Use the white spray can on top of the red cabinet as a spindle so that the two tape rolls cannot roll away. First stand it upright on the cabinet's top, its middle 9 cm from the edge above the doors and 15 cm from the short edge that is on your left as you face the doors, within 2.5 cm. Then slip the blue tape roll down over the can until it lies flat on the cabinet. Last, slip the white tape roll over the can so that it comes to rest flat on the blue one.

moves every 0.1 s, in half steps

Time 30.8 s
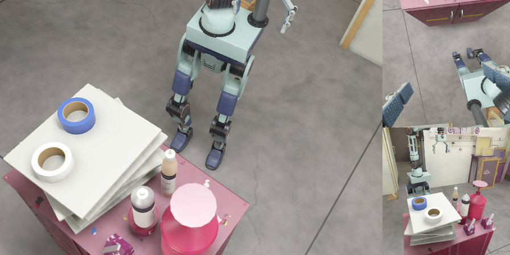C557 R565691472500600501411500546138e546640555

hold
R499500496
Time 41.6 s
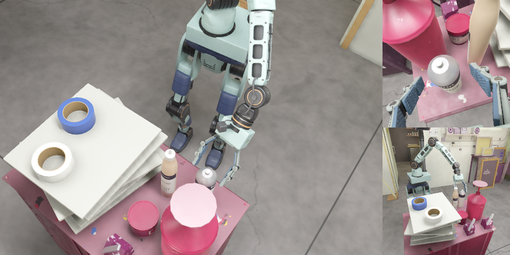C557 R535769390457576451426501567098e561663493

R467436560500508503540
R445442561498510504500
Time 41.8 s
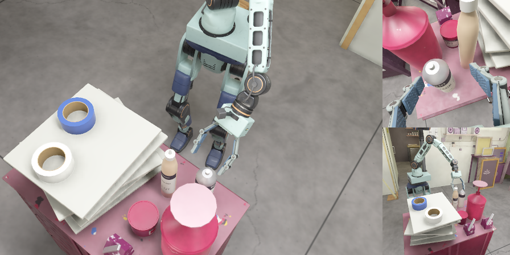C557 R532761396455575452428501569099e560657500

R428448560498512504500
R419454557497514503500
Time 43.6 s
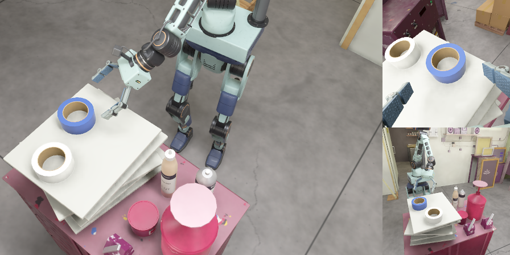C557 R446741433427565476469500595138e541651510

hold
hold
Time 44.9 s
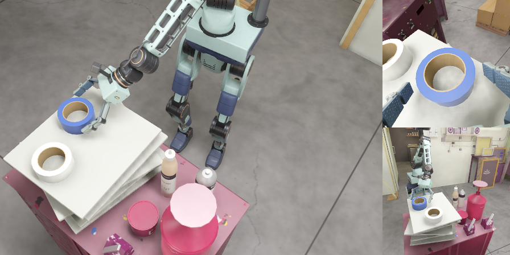C557 R431754428427564476469500595138e533661496

R489508496
hold
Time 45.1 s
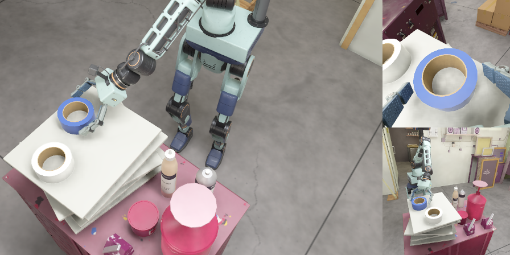C557 R429756427427564476469500595138e532662495

hold
R500500500500500500460
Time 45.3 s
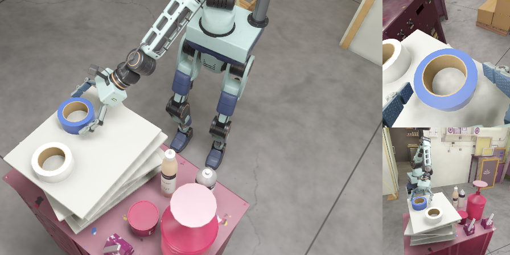C557 R429756427427564476469500595138e532662495

R500500500500500500460
R500500500500500500460
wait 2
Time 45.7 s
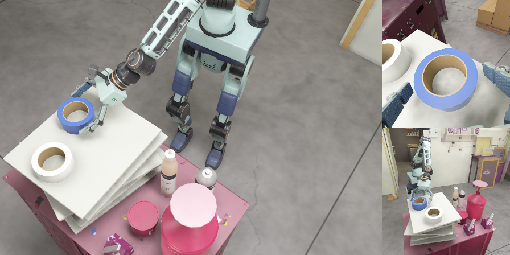C557 R429756427427564476469500595138e532662495

hold
hold
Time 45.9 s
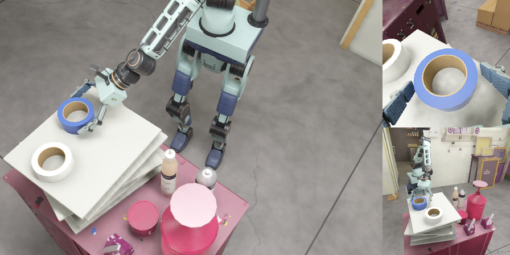C557 R429756427427564476469500595131e532662495

R500500500500500500460
R500500500500500500460
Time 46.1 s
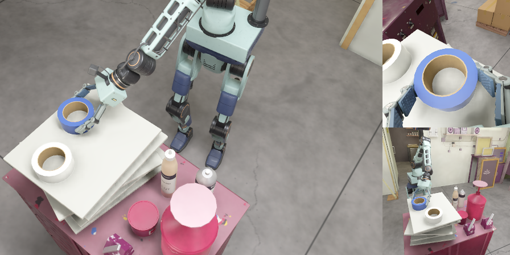C557 R429755427427564476469500595106e532662495

R500500500500500500460
R500500500500500500490
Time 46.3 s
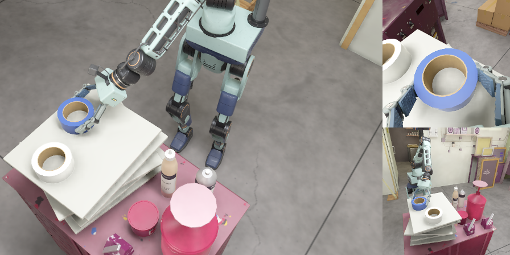C557 R429755427427564476469500595105e532662495

R500500500500500500490
R500500500500500500490
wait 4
R503484500
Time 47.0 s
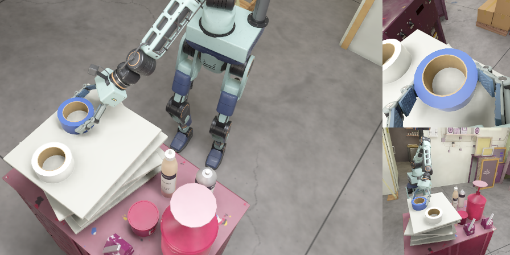C557 R429755427427564476469500595105e532662495

R507466499
R529450496500496500500
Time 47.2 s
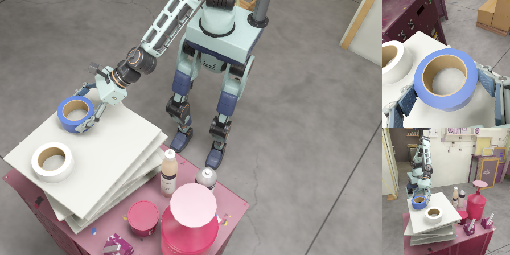C557 R430752427427564476469500595105e532660497

R556446494500492500500
R583448489500488500500
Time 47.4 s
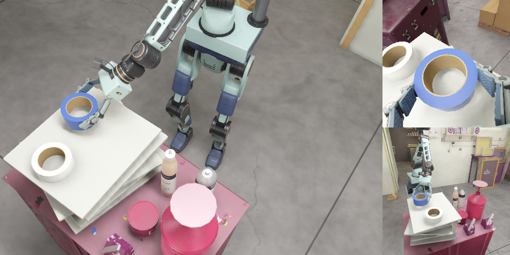C557 R433748427428564475467500594105e534656502

R596458488500488500500e533464551
R603468487500486500500
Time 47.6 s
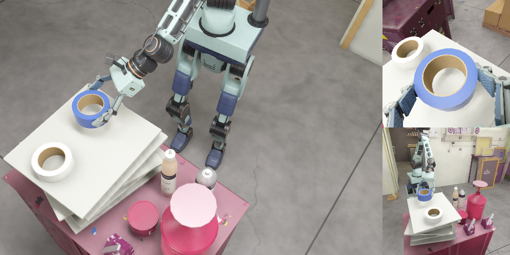C557 R443743425429564471463500593105e538652507

R604474486500486500500
R608476484500486500500
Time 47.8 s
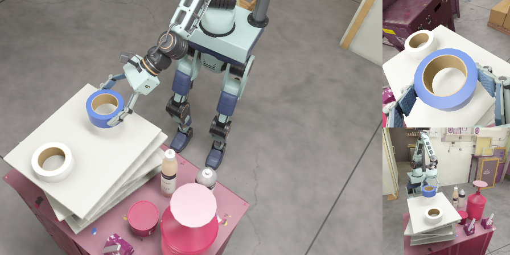C557 R456739423431564466457500590105e542649512

R611478481500486500500
R609482482500486500500
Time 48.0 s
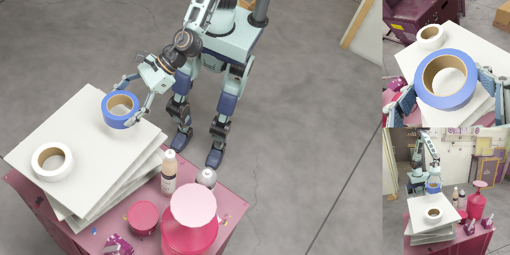C557 R468736421433564463452500588105e545647516

R608484481500486500500
R608486478502486499500
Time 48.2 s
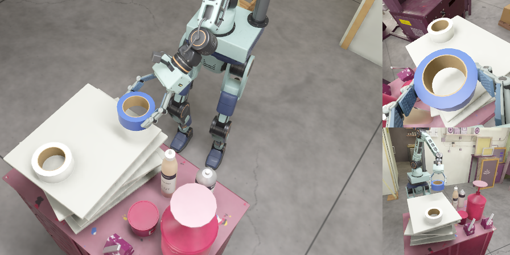C557 R480735419435564459447500585105e547646520

R608488475502486499500
R604490473500488500500
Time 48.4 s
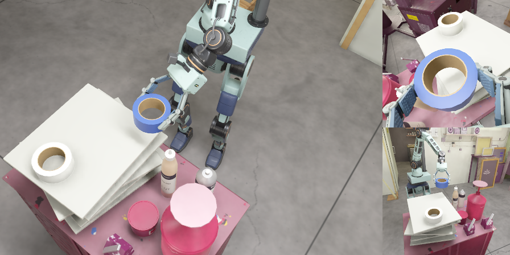C557 R492733416437564456443500582105e549645522

R607492471500488500500
R606496466500486500500
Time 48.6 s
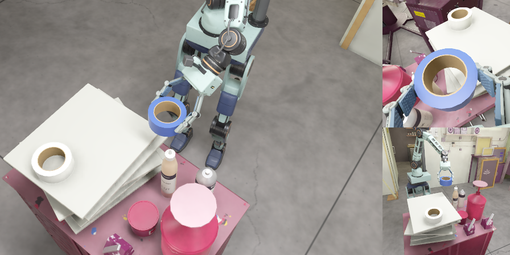C557 R503732413439564453439500579105e551645522

R599502459500486500500
R592514447499486498500
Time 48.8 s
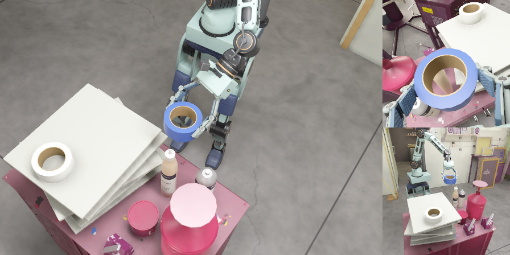C557 R514733409441564450435500576105e554646520

R582524436499486498500
R565536425500488500500
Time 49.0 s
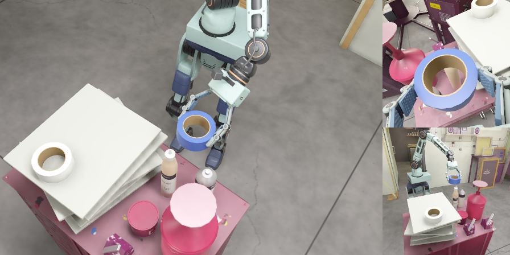C557 R523735402444564448432500573105e557649515

R551546421500488500500
R536558429499490498500
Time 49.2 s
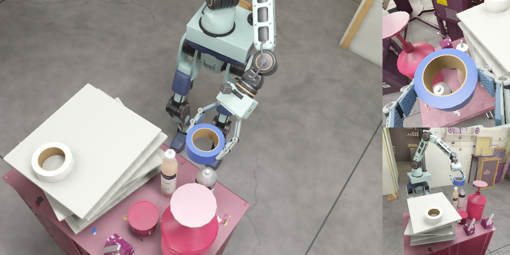C557 R529740393446565446429499570105e559653507

R524562445497492500500
R514554467497494500500
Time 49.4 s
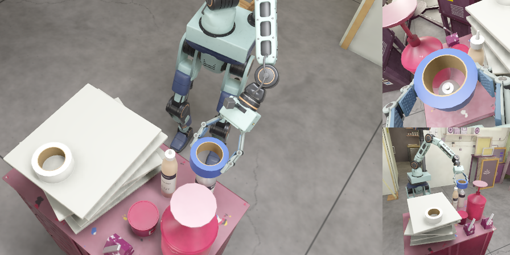C557 R532747387448564444427500568105e562657501

R505542485500496500500
R500522497
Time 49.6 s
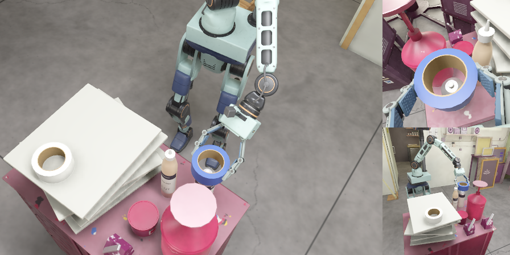C557 R533751385448564443426500567105e563660498

hold
hold
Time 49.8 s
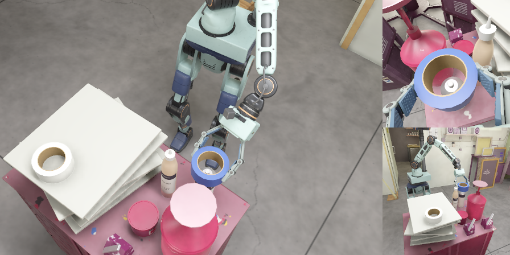C557 R533753384449564443426500567105e563660497

hold
R498514501
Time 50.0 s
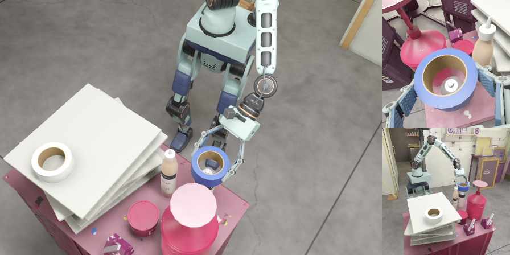C557 R533753384449564443426500567105e563660497

R496528501
R497536500
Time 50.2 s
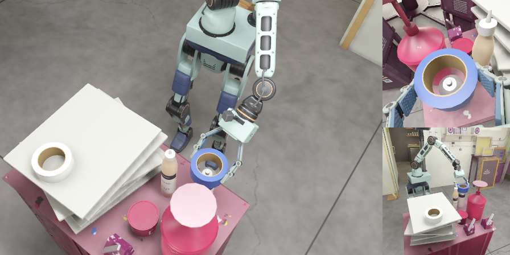C557 R532757384449564443426500567105e564661496

R498536501
R500540503
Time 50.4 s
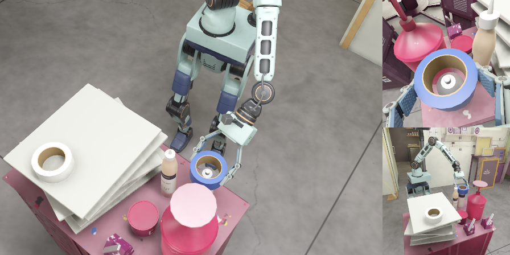C557 R532761385449564443426500567105e565663494

R500542500
R500550500
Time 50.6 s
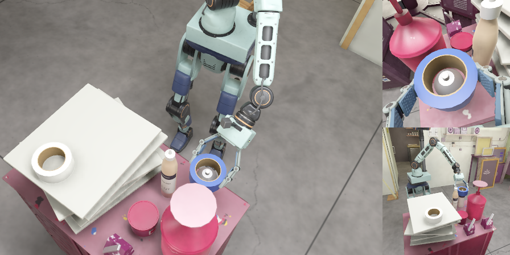C557 R532766384449564443426500567105e567665493

R500560500
R501574502
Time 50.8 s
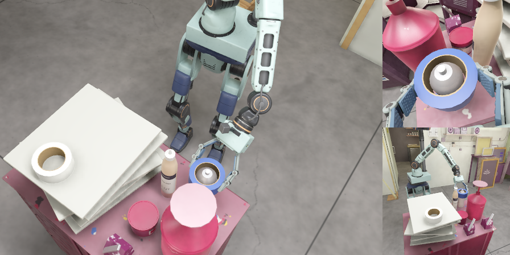C557 R532773384449564443426500567105e569668490

R501582502
R501590502e527554464
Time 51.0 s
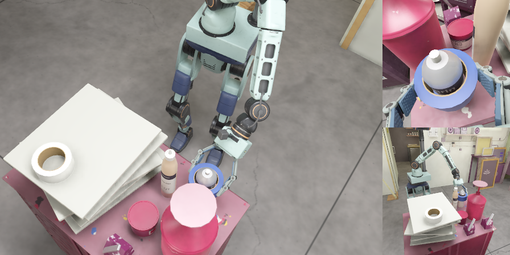C557 R532782384448564443426500567105e572674486

R498588501
R500588503
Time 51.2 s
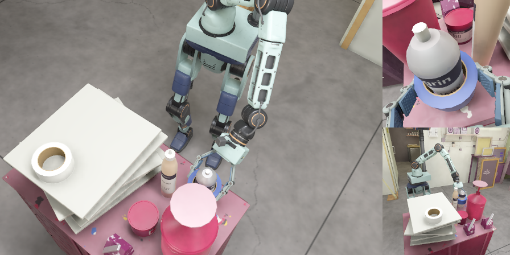C557 R532792384448564443426500567105e575680482

R501580502
R501564502
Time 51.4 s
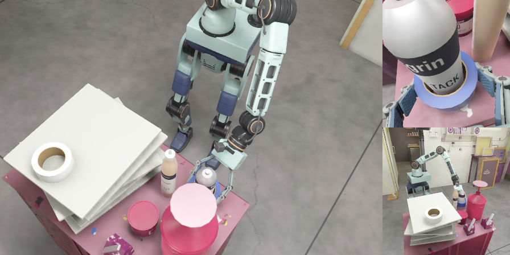C557 R532800384448564443426500567105e578686479

R501548502
R501532502
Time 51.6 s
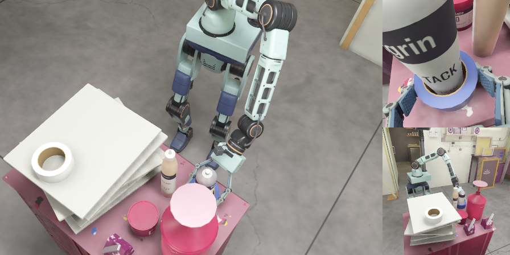C557 R532805384448564443426500567105e579691477

R500520500
R500510500
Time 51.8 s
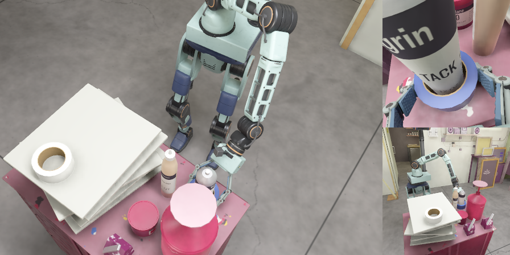C557 R532806384448563443426500567105e580692477

hold
hold
R500510503502500499533
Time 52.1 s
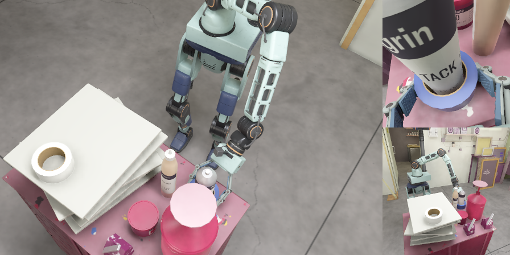C557 R532806384448563443426500567105e580693476

hold
hold
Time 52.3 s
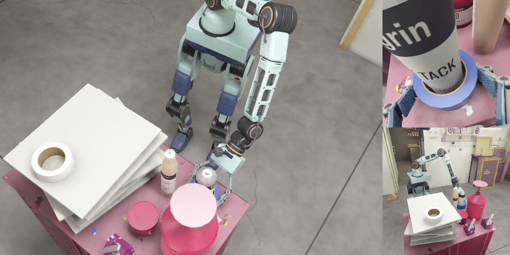C557 R532807385448564443426500567112e580693476

hold
R500498500
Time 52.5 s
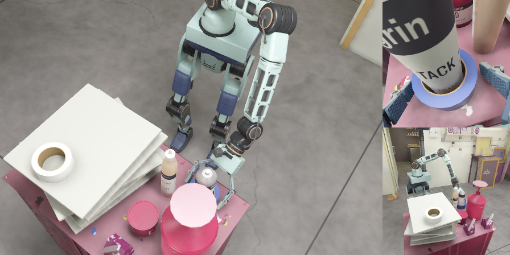C557 R532807385448564443426500567136e580693476

hold
hold
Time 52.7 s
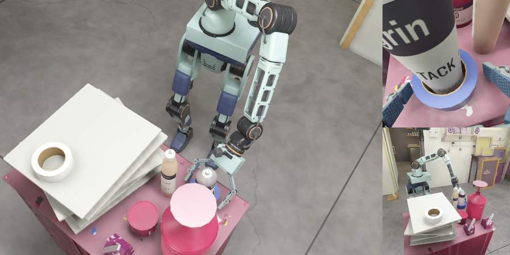C557 R532807384449564443426500567138e580693476

hold
R508490509
R517478520
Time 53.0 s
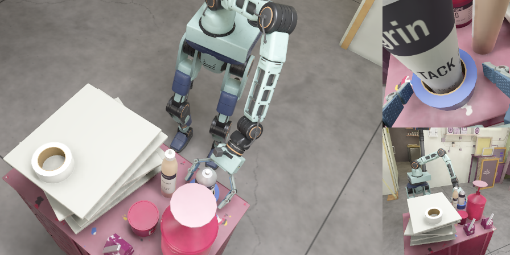C557 R532807385449564443426500567138e580692477

R526458527
R529438533
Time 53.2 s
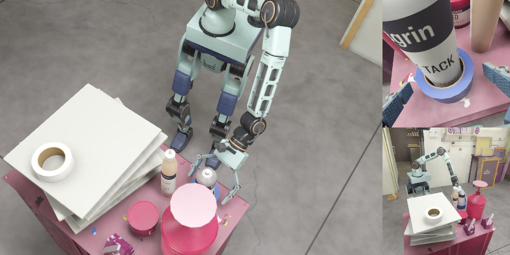C557 R535802388449564443426500567138e581688480

R519418525500502500500
R505404512501504502500
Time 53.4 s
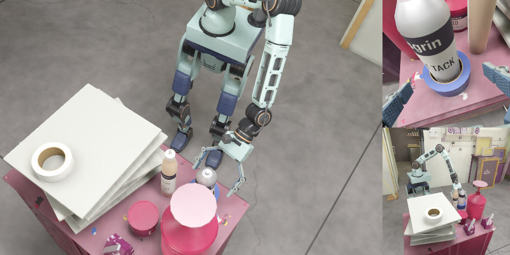C557 R538794391449564443426501567138e581680485

R492394499503506500500
R481394490500506500500
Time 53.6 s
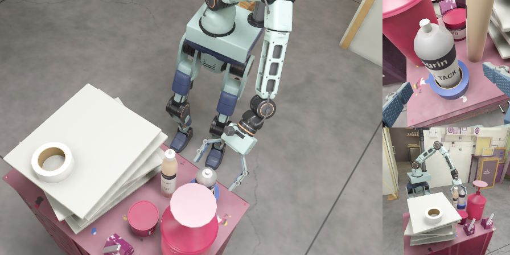C557 R537782392447564444427500569138e576672489

R470398484500506500500
R462400483500508500500
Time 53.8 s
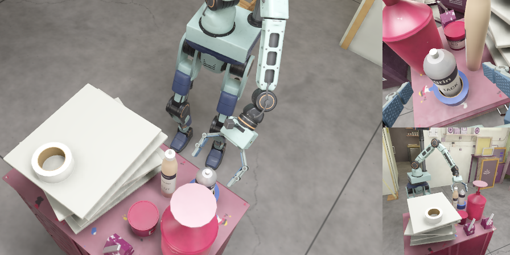C557 R536774390447564445428500570138e571667492

R447408485500510500500
R434420491500512500500
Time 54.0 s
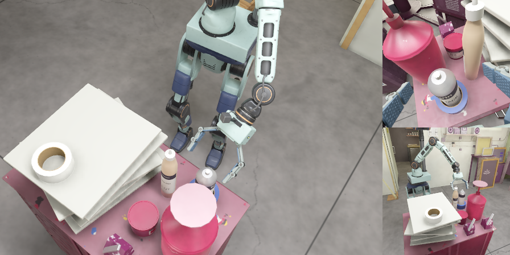C557 R531763389445564447431500572138e566663495

R421432494500514500500
R411440498498514501500
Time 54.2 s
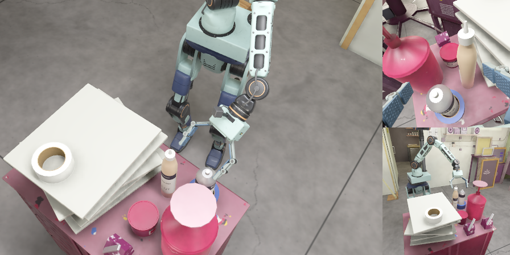C557 R521753388442565451435500576138e561661496

R403450502498514501500
R402460506500514500500
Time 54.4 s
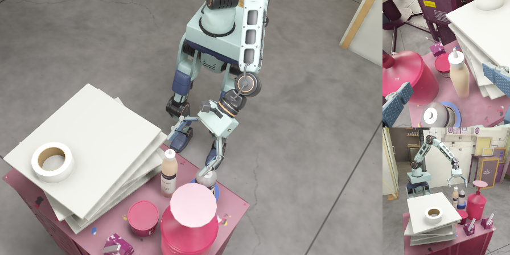C557 R511748389439565453439500579138e557659497

R399468508500514500500
R394472510498514501500
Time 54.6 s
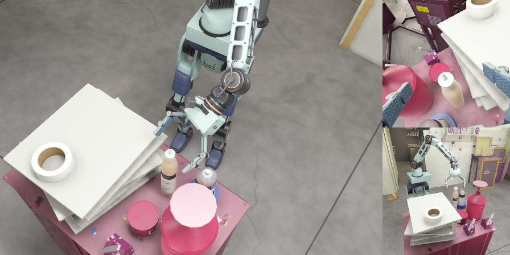C557 R499744390437565457443500582138e553659497

R396476511498512501500
R396476511500510500500
